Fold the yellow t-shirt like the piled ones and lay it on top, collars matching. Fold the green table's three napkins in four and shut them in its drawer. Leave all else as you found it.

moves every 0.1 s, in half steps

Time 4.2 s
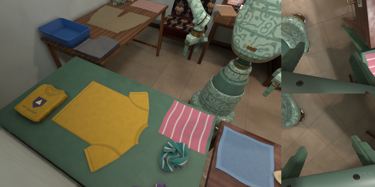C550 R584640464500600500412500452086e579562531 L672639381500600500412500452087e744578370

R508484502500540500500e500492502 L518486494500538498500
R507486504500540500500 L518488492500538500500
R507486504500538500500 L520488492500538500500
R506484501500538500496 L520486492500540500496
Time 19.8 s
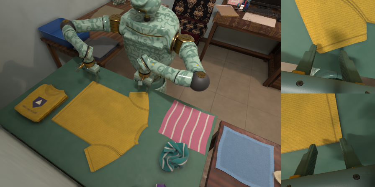C550 R426678432500600500412500548041e384619490 L509678412500600500412500548044e570617374

hold
hold
hold
R504518502 L507520500
R505538504501500497500 L511540498
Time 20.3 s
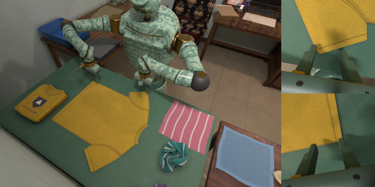C550 R426679433500600500412500548041e384619491 L509679412500600500412500548044e571618374

R505544504e500516500 L509546499
R501538502500500500500 L503538501
R501528502 L501528502
R501522502 L500520500
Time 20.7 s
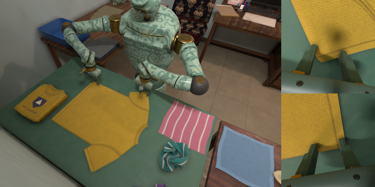C550 R426687433500600500412500548041e384623490 L510687411500600500412500548044e572625374

R500514500 L500514500
R500510500 L501510502500500500497
L501508502
L500508500
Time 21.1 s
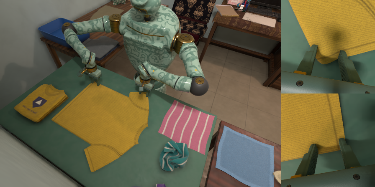C550 R426689433500600500412500548041e384623490 L510689412499600500412499548041e572626374

hold
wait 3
R503510501499500498490 L500508500502500499491
R506510498499500498490 L500508500502500499490
R508510497502500499490 L502508499499500498495
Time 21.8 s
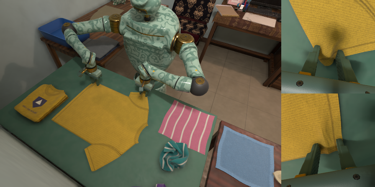C550 R426689433500600499412500548032e384623490 L510689412499600501412499548032e573626374

R508510497502500499490 L502508499499500498490
R508510497
R508510497501500497493 L503508501499500498492
R508510497
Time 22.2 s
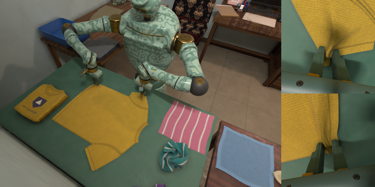C550 R428689432500600500412500548016e385624488 L510689412499600500412499548015e572626374

R508510497500500500494 L503508498501500497495
R509510496
R509510496501500497494 L502508499499500498494
R508510497501500497494 L502508499499500498494
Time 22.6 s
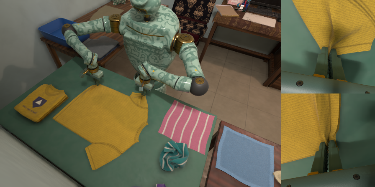C550 R429689431500600500412500548005e385624487 L510689412499600500412499548005e572626374

R506510498
hold
hold
R502510499502500499490 L502508499500500500490
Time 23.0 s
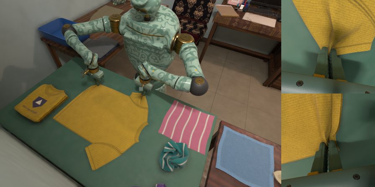C550 R430689431500600500412500548005e385624486 L510689412500600500412500548005e572626374

hold
hold
hold
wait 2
R501502497501498497500 L501492494501500497500
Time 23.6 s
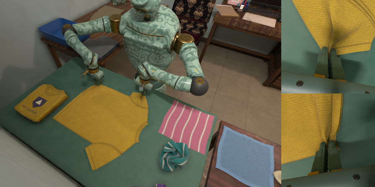C550 R430689431500600500412500548004e386624486 L510689412499600500412499548004e572626374

R499494496 L498478489499500496500
R498486494 L492464484
R496478493 L489456483
R495474492 L490454481
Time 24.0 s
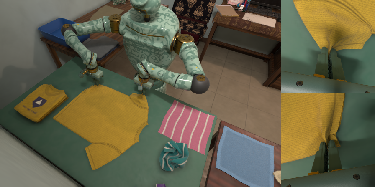C550 R429686430501600500412501548004e385623486 L509682409501600500412501548004e572621374

R495474489 L488454474
R494476487 L485452469
R493476486 L482452466
R490476485 L479454461
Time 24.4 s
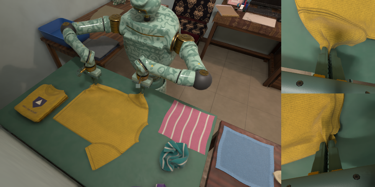C550 R428681427501600500412501548004e386620485 L506673402501600500412501548004e572614374

R489476483 L477456458
R490478481 L474460453
R490480478 L473464448
R487484477 L471468445
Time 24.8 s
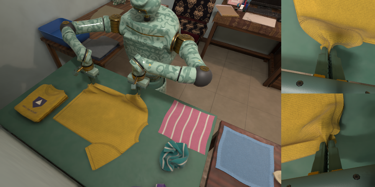C550 R426676423501600500412501548004e386617483 L500664392501600500412501548004e570609374

R486486476 L470474443
R486490476 L469482442
R486492476498500501500 L468488440
R486496476 L469494439
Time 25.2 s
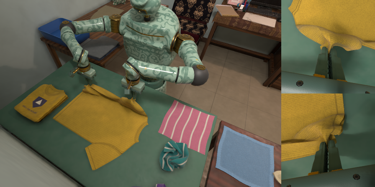C550 R423674417501600500412501548004e388616480 L493660380501600501412501548004e565608374

R486500476 L468502440
R486504476 L468510440
R488506474 L469518442
R489510476 L470524443
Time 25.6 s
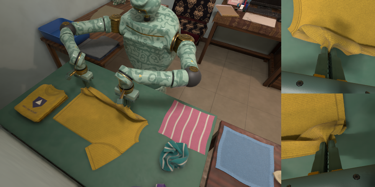C550 R420675412501600500412501547004e389616477 L486661367501600501412501548004e558611375

R488512479 L472528447
R488516482 L475534452
R491518482 L478538455
R492518484 L478542459
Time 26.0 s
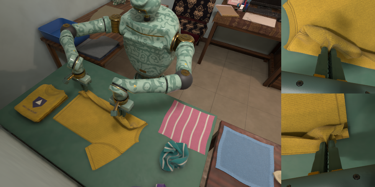C550 R417678407501600500412501548004e390618474 L481668356501600501412500548004e550617376

R492520484 L481544464
R492520488 L485544469
R493520490 L487544473
R495520492 L487542477
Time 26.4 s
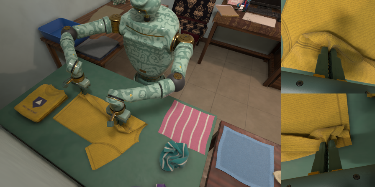C550 R416682404501600500412501548004e391620472 L477677349501600501412500548004e543623377

R497520492 L490540481
R498518494 L491538487499500498500
R498514497 L493532490
R499508498 L497520492
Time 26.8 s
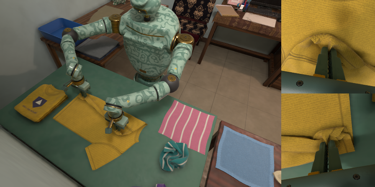C550 R415686403501600500412501548004e392622471 L475685346502600501412501548004e538628380

R500504500 L499506498
hold
R499500503
hold
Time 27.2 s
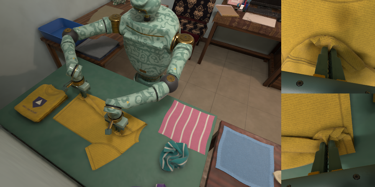C550 R415687403501600500412501548004e392622470 L475686346501600500412501548004e538628380

hold
hold
R502492503 L504482507499500503500
R504484507501500502500 L508466512
